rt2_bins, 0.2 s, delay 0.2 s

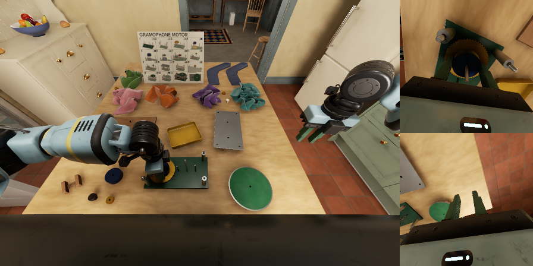R 442 -359 165, 0 0 -100, -16 -99 0, 28. L 387 149 36, 1 1 -100, 99 17 1, 59. Base. Head 0 52. Camera 177 0 531, 62 0 -79, 0 -100 0

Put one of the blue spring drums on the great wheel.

0 128 128 128 128 128 128 189 128 128 128 128 128 128 88 128 128 128 128 128
